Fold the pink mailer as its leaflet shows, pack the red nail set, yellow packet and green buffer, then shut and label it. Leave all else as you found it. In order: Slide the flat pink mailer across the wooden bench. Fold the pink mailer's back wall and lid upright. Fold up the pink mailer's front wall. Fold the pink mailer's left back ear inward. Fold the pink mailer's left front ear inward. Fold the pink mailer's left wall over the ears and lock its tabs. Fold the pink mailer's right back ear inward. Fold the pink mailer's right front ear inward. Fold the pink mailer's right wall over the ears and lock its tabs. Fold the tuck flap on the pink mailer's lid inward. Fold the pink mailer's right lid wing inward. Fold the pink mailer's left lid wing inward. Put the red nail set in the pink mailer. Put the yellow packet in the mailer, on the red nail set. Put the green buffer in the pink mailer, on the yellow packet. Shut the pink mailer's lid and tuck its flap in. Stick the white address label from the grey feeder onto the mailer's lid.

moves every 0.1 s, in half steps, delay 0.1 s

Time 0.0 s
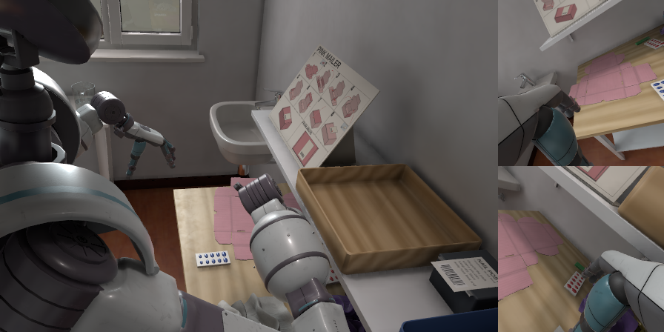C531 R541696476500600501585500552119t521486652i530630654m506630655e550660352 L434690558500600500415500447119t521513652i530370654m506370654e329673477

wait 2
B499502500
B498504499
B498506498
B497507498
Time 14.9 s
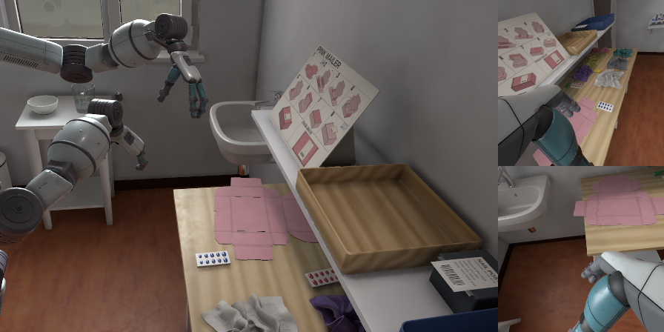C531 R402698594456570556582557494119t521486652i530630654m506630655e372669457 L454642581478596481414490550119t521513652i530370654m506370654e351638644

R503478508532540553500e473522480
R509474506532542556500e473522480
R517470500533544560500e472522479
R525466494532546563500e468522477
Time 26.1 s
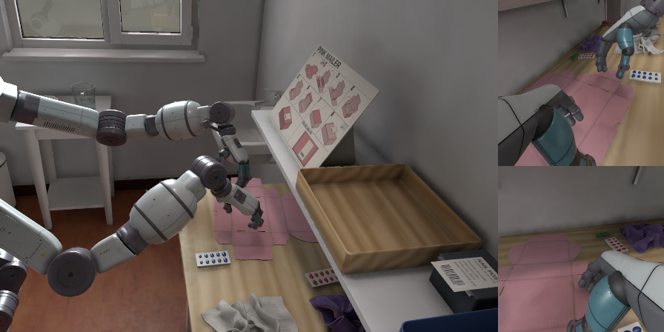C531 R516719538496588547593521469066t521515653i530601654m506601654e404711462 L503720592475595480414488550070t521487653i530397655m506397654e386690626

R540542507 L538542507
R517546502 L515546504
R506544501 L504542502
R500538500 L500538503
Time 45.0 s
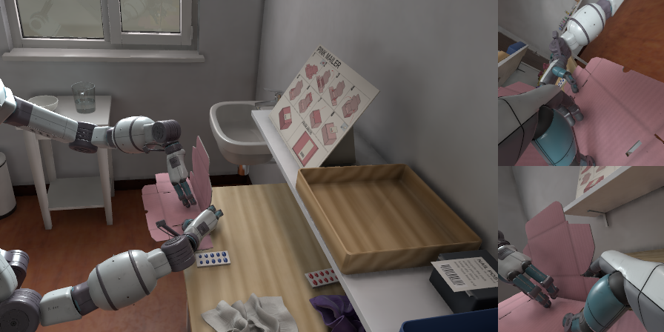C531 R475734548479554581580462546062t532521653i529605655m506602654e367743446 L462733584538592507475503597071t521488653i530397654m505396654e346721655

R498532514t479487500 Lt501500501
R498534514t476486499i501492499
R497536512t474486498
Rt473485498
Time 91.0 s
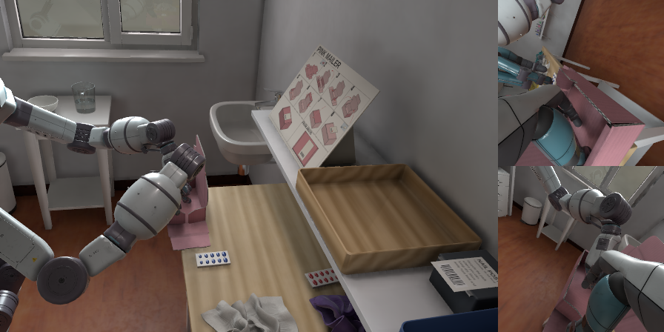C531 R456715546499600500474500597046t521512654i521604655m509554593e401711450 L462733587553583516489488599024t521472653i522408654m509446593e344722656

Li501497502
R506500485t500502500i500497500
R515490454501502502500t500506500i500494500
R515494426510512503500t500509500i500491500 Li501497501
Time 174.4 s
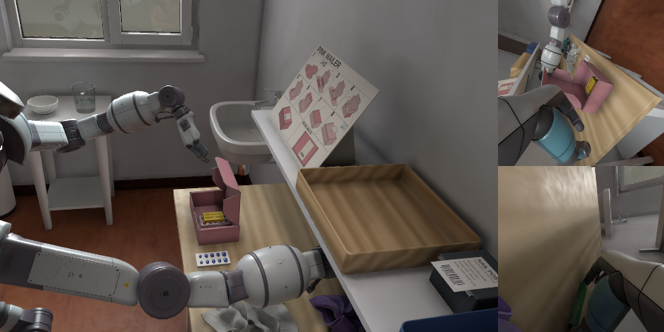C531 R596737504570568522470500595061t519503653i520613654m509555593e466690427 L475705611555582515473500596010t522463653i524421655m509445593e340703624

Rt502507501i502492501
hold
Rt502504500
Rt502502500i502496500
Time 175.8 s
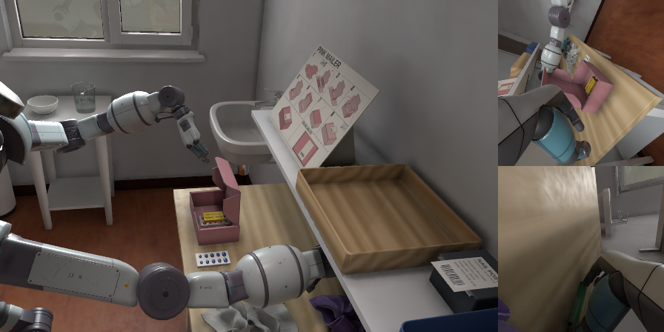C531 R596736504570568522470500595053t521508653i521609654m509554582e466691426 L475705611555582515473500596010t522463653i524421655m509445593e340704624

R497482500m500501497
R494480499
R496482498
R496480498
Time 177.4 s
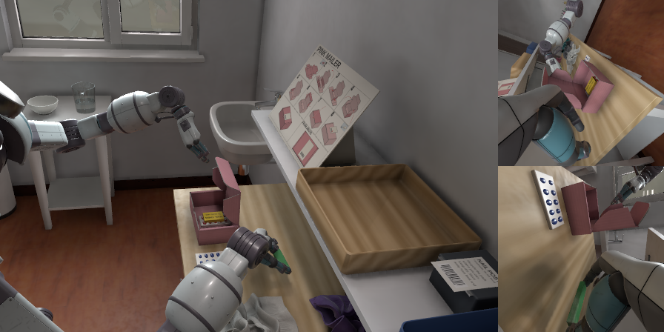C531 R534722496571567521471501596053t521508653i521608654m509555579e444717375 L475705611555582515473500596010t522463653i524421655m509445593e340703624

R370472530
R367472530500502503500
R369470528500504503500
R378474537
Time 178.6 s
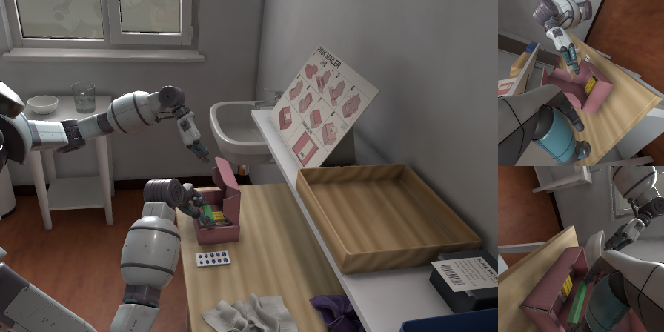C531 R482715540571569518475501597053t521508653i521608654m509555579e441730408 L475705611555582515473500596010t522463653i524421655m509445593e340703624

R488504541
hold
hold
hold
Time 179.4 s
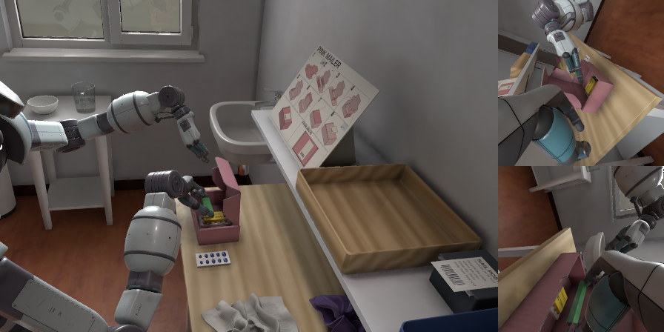C531 R483716548571568518475500597053t521508653i521608654m509555579e441730414 L475705611555582515473500596010t522463653i524421655m509445593e340703624

R518534521500500503500
R509542508
R504544502500500503500
R502540499500500503500
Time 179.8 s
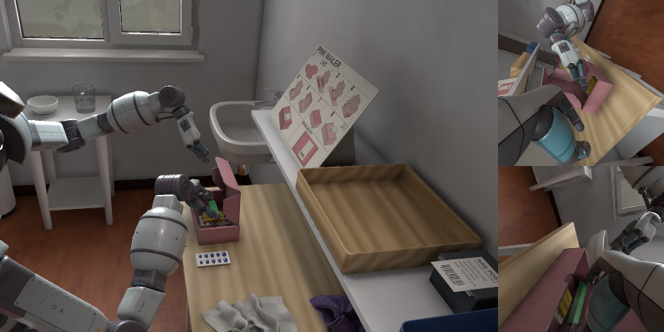C531 R487725552569570518475500597054t520508653i521608654m509556578e440731417 L475705611555582515473500596010t522463653i524421655m509445593e340703624

R500528500
R500516500
hold
hold
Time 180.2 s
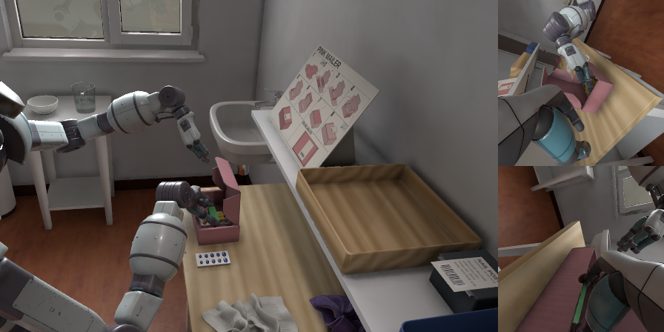C531 R487729552569570518475500597054t520508653i521608654m509556578e439733416 L475705611555582515473500596010t522463653i524421655m509445593e340703624

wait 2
Rt501509500i501490500
Rt500503500i500497500
Rt500499500i500501500
hold
Rt500499500i500501500
Rt500499500
Rt500497500i500503500
Rt500493500i500507500m500499504
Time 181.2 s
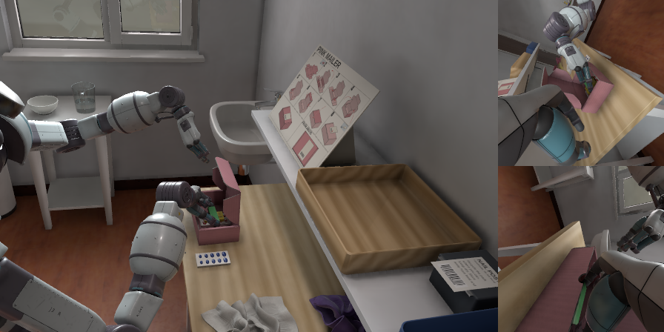C531 R487729552569570518475500597057t520506653i521611654m509556578e439733416 L475705611555582515473500596010t522463653i524421655m509445593e340703624

Rt501493500m500498508
Rt501496500m500498509
Rm500499509
Rt501500500m500500506
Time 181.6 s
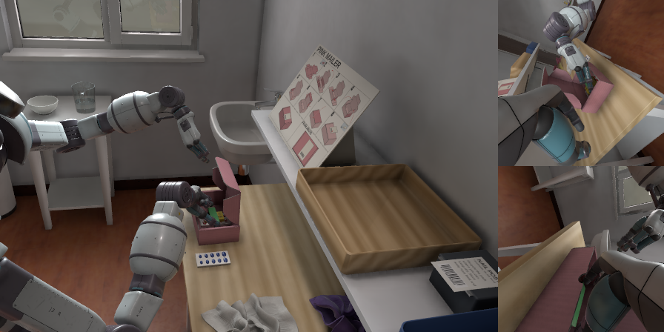C531 R487729552569570518475500597066t520499653i521617654m509554587e439733416 L475705611555582515473500596010t522463653i524421655m509445593e340703624

R497496500m500501504
R492474499e503498508
R484448495
R471428482500500503500m500500501
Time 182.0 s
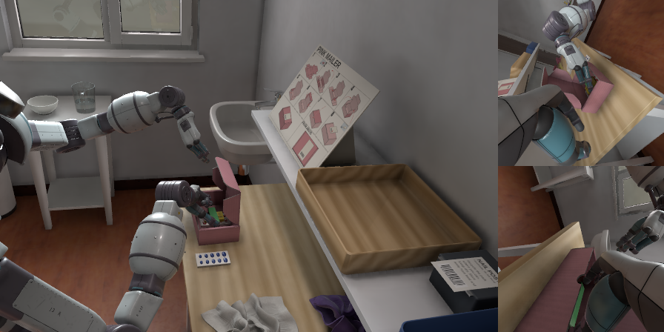C531 R486725551569570518475500597066t521499653i521617654m509555592e440732417 L475705611555582515473500596010t522463653i524421655m509445593e340703624

R467426462
R486444425498500507500
R513468390497500510500
R527480370497502512500
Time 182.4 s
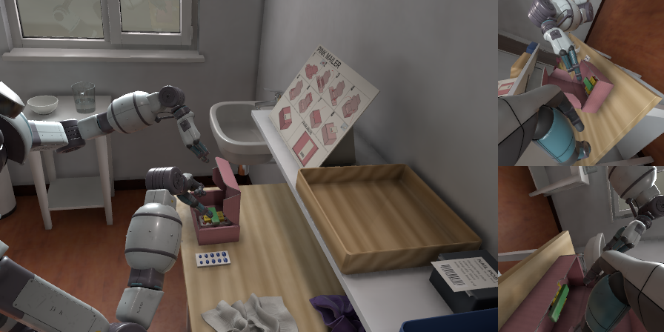C531 R481712540567573518474500597066t521499653i521617654m509554593e443728408 L475705611555582515473500596010t522463653i524421655m509445593e340703624

R529482366497502512500
R530480367497500512500
R530482367497500512500e490476393
R530482367496500511500e484474395
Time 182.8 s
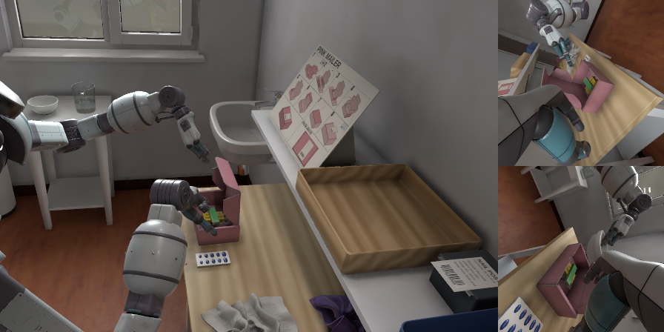C531 R487708511560578516474499597066t521499653i521617654m509554593e442723384 L475705611555582515473500596010t522463653i524421655m509445593e340703624

R526484375496502511500e482472403
R516488421496502508500
R507498472
hold
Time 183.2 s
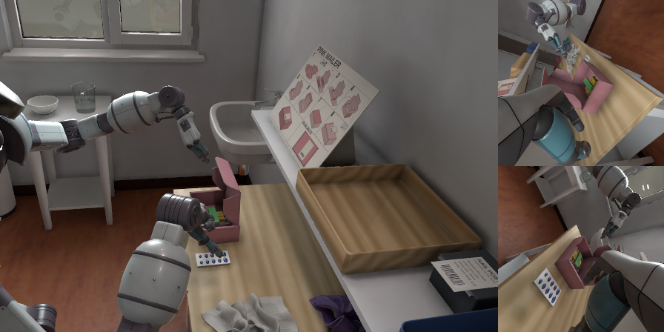C531 R491705491556582515474500597066t521499653i521617654m509554593e440720371 L475705611555582515473500596010t522463653i524421655m509445593e340703624

hold
R502500499500500500500 B499500500
B494495500
B486487500
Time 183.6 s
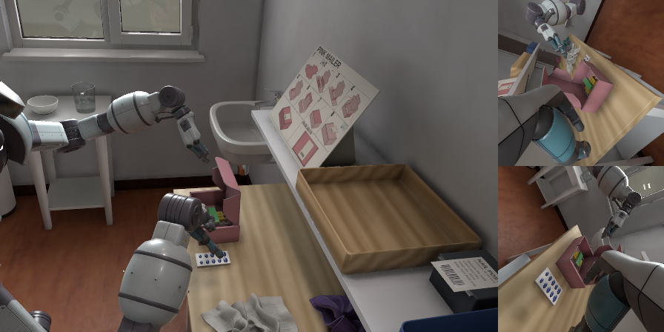C531 R491705491556582514475500597066t521499653i521617654m509554593e440719371 L475705611555582515473500596010t522463653i524421655m509445593e340703624

B477479500
B471474499
B470473499
B474477499
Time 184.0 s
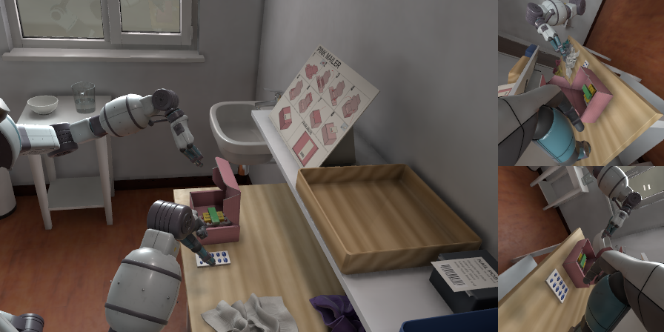C531 R485705481555582514475500597066t521499653i521617654m509554593e433719361 L468705601555582515473500596010t522463653i524421655m509445593e334703614

B482485500
B493494500
hold
hold
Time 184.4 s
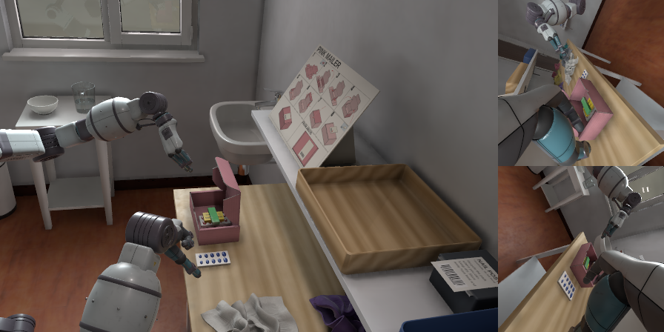C531 R478705472556582515475500597066t521499653i521617654m509554593e426719352 L461704592555582515473500596010t522463653i524421655m509445593e327703605

R501502502
hold
hold
hold
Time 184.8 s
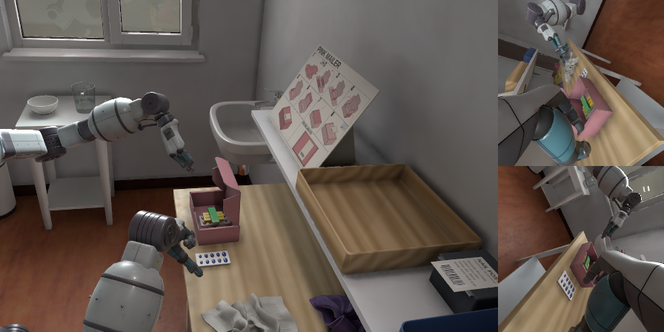C531 R479705472556582514475500597066t521499653i521617654m509554593e427719352 L462705593555582515473500596010t522463653i524421655m509445593e328703606

hold
Li500499500
Lt499510502i499486501m499499506
Lt497535502i499459497m498484528
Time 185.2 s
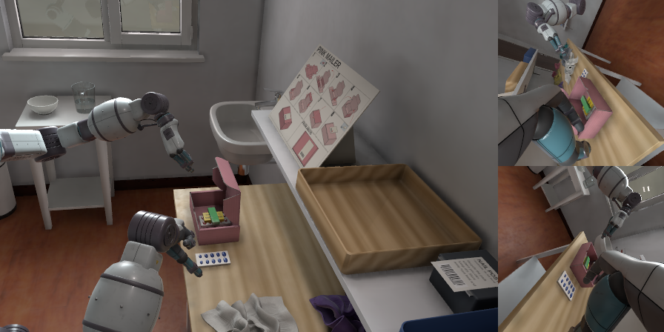C531 R479705473556582514475500597066t521499653i521617654m509554593e427719352 L462705593555582515473500596010t522463653i524420655m509445593e328703606

Lt498557494i502439487m496443546
Lt500566478i503438476m497412534
Lt500547477i504461480m499413508
Lt500526482i505480487
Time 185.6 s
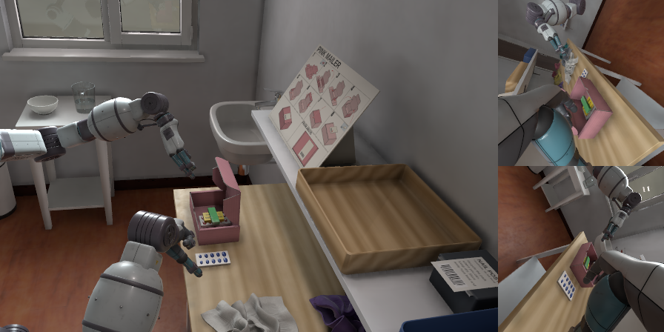C531 R479705472556582514475500597066t521499653i521617654m509554593e427719352 L462705593555582515473500596119t520518649i524360644m505394640e328703606

Lt501509491m501478492
Li503497498
hold
hold
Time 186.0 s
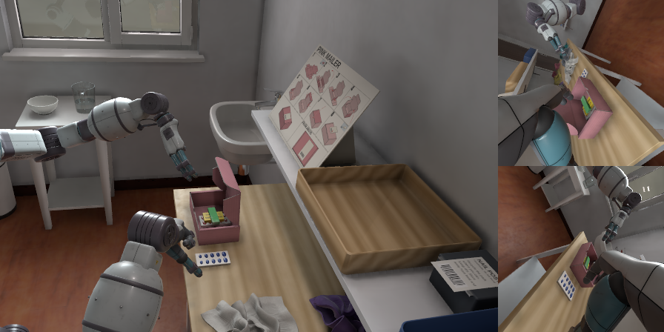C531 R479705472556582514475500597066t521499653i521617654m509554593e427719352 L462705593555582515473500596119t521544630i530340631m506340632e328703606

Rt500498500i502502501m499500505
Rt500494500i504506501m499504525
Rt500490500i507509500m497530551
Rt500490498i507509498m497558552
Rt500493499m499569533
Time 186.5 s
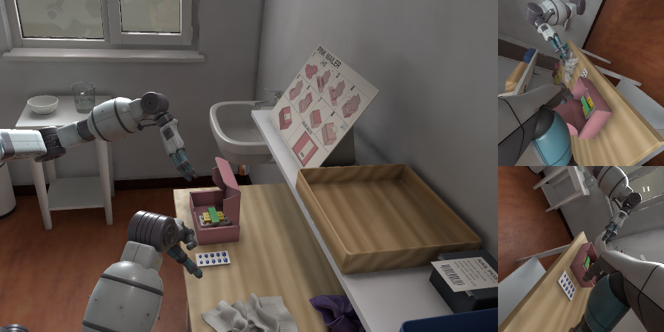C531 R479705472556582514475500597079t521493653i525624655m507559622e427719352 L462705593555582515473500596119t521544630i530340631m506340632e328703606

Ri502503499
Rm501523501
hold
R500494507501504502500t500502501i500501500m500498500 L500500503497496502500t500498501i500502502m500502502
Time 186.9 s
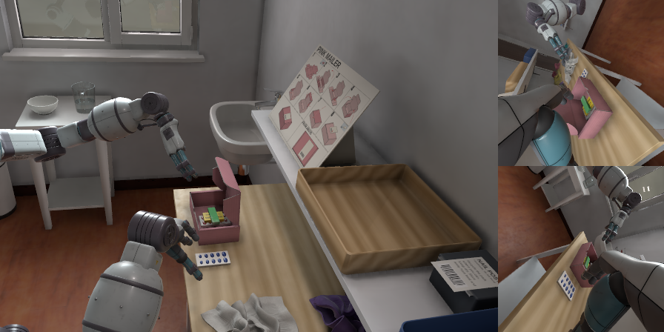C531 R479705472556582514475500597119t521486652i529626655m506629655e427719352 L462705593555582515473500596119t521544630i530340631m506340632e328703606

R500470543510526507500t500505501i500497500m500492500 L500504513476482515500t500494504i500505505m500505505
R500444580519550516500t500508501i500493500m500489500 L500510527455466526500t500492508i500509508m500508508
R501430602524562519500t500510501i500491500m500489500 L501514534444456532500t500490510i500505505m500505505
R501428604526566518500t500511501i501490500m500490500 L500516537441454534500t500496505i500505505m500505505
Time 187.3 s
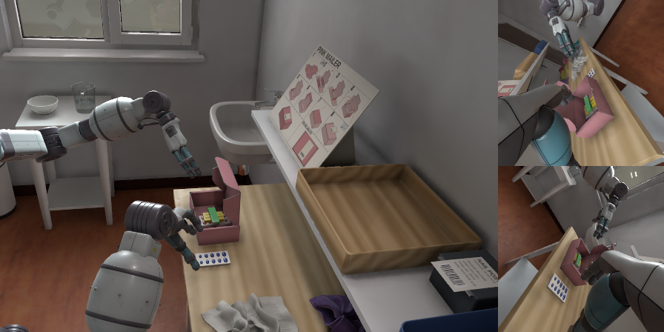C531 R479697483551585509500490599109t521491653i529620655m506620655e433721371 L462707595542591504456517588119t521538636i530347637m506346638e330704605

R498426601526568518500t501509501i501490500m500490500 L499514536442456533500t500497503i500505504m500505504
R500426600527568520500i500491500m500495500e534472652 L500516530445456534500
R501432602526564518500t500502498i500497500m500495500e547434620 L510520520445456534500t500498501
R504442605524560515500t500505499i500498500e557404592 L522524506445456534500t500500499i500503501m500502500
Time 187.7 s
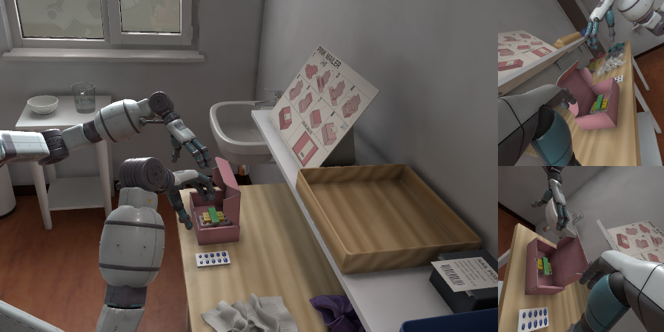C531 R478682505540592503549476584086t522502654i530608655m506610655e441714402 L461710601521594473424533556119t521533641i530352641m506351642e331706604

R511456604522556513500t499500500i500498500m500498500e554394579 L534528489445456534500t500503498i500500501m500500501
R514468605520550513500t500512500i500489499m500494499e543394578 L545532476444454532500t500501500i500499500m500499500
R516482608518544511500t500502500i500499500m499500500e533396578 L550534470442454533500t501495503i500503502m500502501
R520490613518542511500t500502500i500503500e525398576 L549534468442454533500t500498501i500500499m500500499
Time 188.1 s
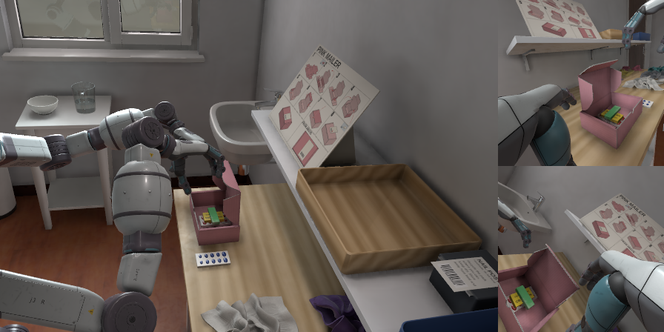C531 R480674527530595502580473553074t521509654i530602655m506605654e450692419 L469716597513579440404526513119t521534641i530352642m506352643e335712600

R521498612517540512500e516398581 L548536467445454534500
R520496603516536511500m500501500e506404578 L544532469450458530500i500498499m500499500
R512498563511524504500e500440547 L527518480468472517500i500499500
R504498522 L508508491
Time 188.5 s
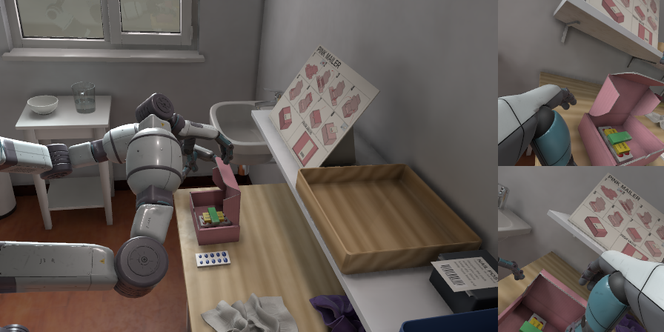C531 R483673550523597505594477526079t521508654i530607655m505607655e452673435 L479722590519554418403501477119t521532641i530352641m506352642e336718596

R502500499 L501500494500498500500
hold
hold
hold
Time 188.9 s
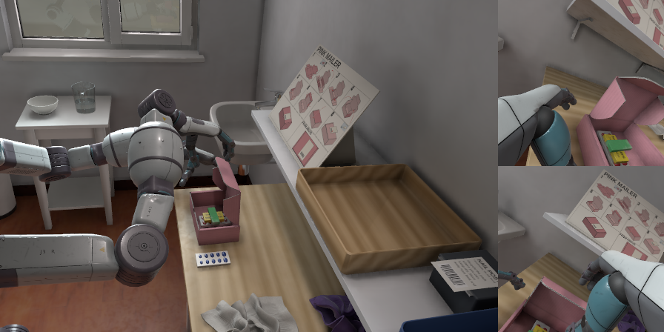C531 R484673550523597506594476524079t521508654i530607655m505607655e452673435 L479722589521553418403500475119t521532641i530352642m506352643e335718595

hold
hold
hold
R535506516e509462496 L506514475
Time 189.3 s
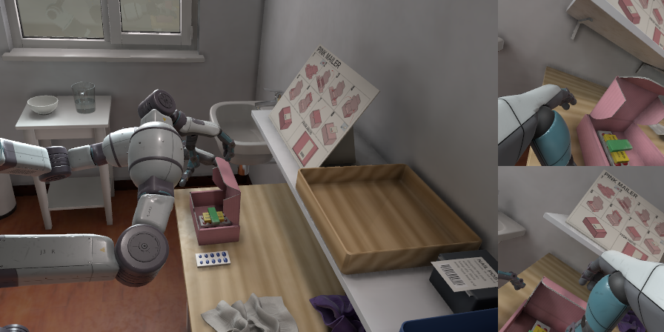C531 R484673550523597506594476524079t521508654i530607655m505607655e452673435 L479722589521553418403500475119t521532641i530352642m506352643e335718596

R566514531e514430495 L511528452
R562528526499498506500e509450498 L512532446
R538542517499498508500e503478498 L509526458
R518556507500500510500e504492495 L507526462
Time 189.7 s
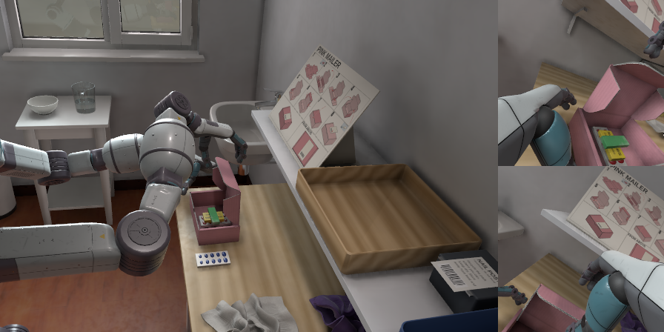C531 R495679556520598505595479525079t521508654i530607655m505607655e454663435 L482728580521553418403500475119t521532641i530352642m506352643e335722593

R507560502498500511500e501506494 L508520467
R503568500498500514500e496528498 L504514479
R501564502498500514500e494532502 L502504493
R500538500
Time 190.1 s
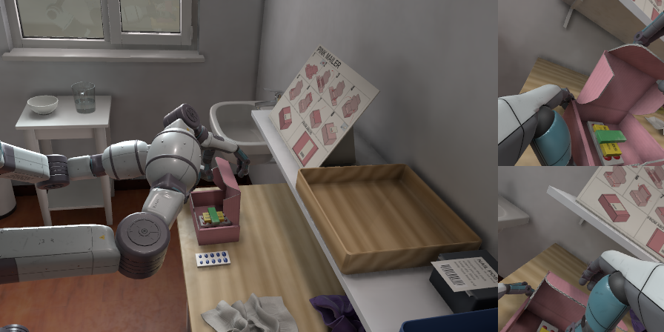C531 R495693556511599503596489525079t521508654i530607655m505607655e453666435 L483731575521553418403500475119t521532641i530352642m506352643e335724591

R500512500
hold
hold
hold
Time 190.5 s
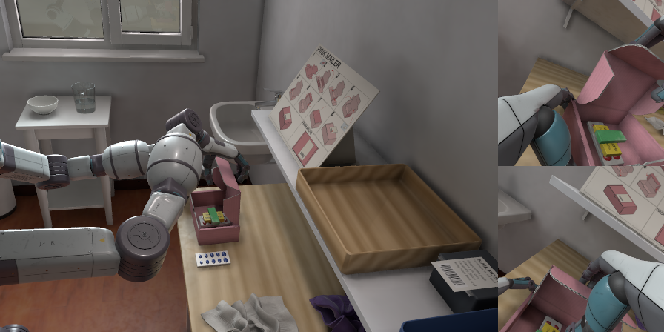C531 R495694556510599503596489525079t521508654i530607655m505607655e453667434 L483731575521553418403500475119t521532641i530352642m506352643e335724591

hold
Lt500496502i500504503m500504503
Lt500495503i500505504m500505504
Li500505504m500505504
Lt500502499i500505504m500505504
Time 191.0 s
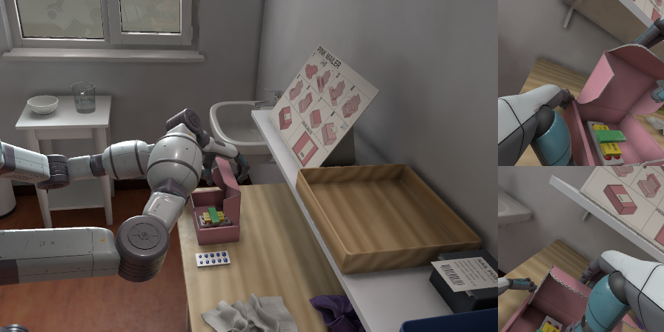C531 R495694556510599503596489525079t521508654i530607655m505607655e453667434 L483731575521553418403500475119t521529643i530356645m506356647e335724591

Li500501500m500505504
L500500500i500499499m500506503
Li500498498m500506503
Lm500506503
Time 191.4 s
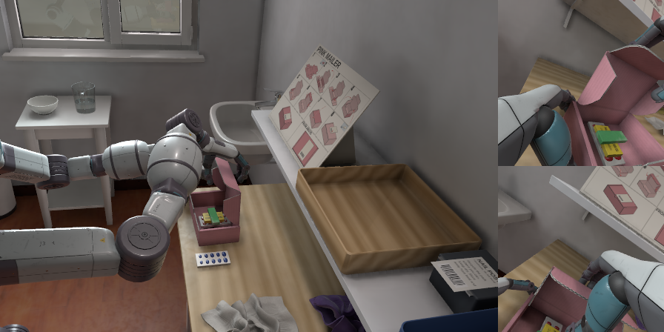C531 R495694556510599503596489525079t521508654i530607655m505607655e453667434 L483731575521553418403500475119t521531642i530356645m506363651e335724591

Lm500505503
Lm500505503
Lm500505501
Lt500498501i500501501m500501500
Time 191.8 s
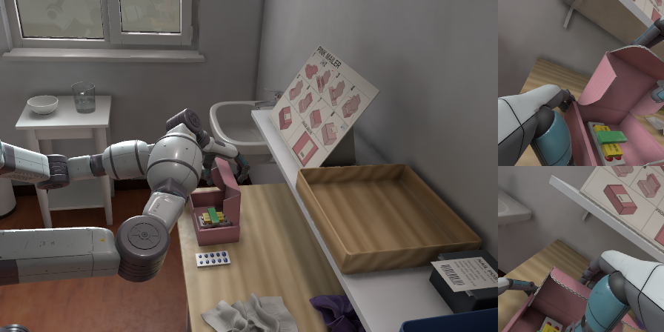C531 R495694556510599503596489525079t521508654i530607655m505607655e453667434 L483731575521553418403500475119t521531642i530356645m506369654e335724591

Lt500495502i500504501m500501499
Lt500491504i500506502m500502500
Lt501491503i500506502
Lt501493503i500505503m500505502
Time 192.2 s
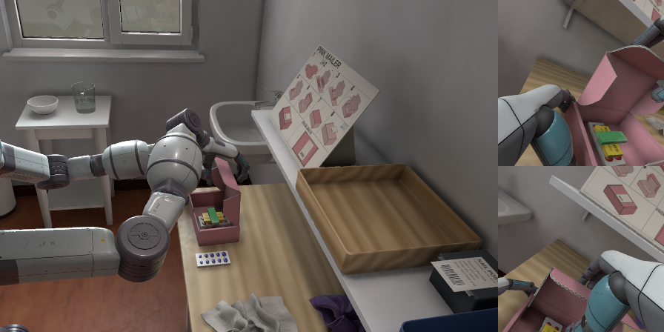C531 R495694556510599503596489525079t521508654i530607655m505607655e453667434 L483731575521553418403500475119t521524645i530362647m506369653e335724591

Lm500506502
Lt499497501i500504502m500508501
Lt499495502i500505503m500509501
hold
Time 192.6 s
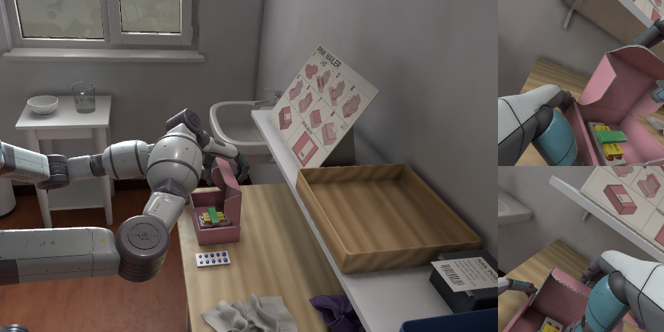C531 R495694556510599503596489525079t521508654i530607655m505607655e453667434 L483731575521553418403500475119t522522646i530364648m506370654e335724591

Lt499495502
L500500497i500506502
hold
hold
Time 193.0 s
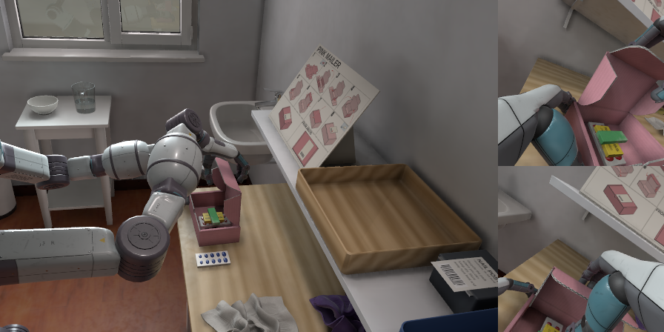C531 R495694556510599503596489525079t521508654i530607655m505607655e453667434 L483731575521553418403500475119t521522646i530363649m506370654e335724591

hold
R479502488498498501500
R458504477498496504500
R445506476499498508500 Lt498496501m500509501
R439506478497500512500e502510489
